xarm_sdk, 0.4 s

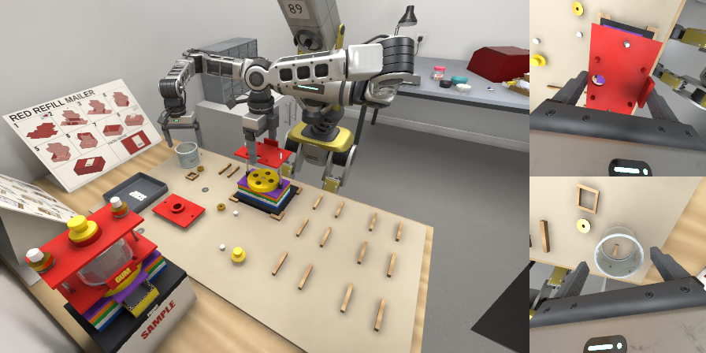R 399 -364 918, 0 0 -100, 50 -86 0, 102. L 419 3 1013, 0 1 -100, -100 0 0, 93. Base. Camera 930 336 1398, -66 -43 -62, -52 85 -3
right.set_servo_cartesian([398.9, -364.0, 917.9, -179.9, -0.1, 30.2])
right.set_gripper_position(791)
left.set_servo_cartesian([419.0, 2.6, 1013.1, 179.8, 0.5, -90.0])
left.set_gripper_position(719)
base.move(0.0, 0.0, 0.0)

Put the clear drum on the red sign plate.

right.set_servo_cartesian([398.9, -363.9, 918.0, -180.0, -0.1, 30.2])
left.set_servo_cartesian([418.8, 2.2, 1002.3, 179.8, 0.5, -89.5])
left.set_gripper_position(682)
base.move(0.0, 0.1, 0.0)
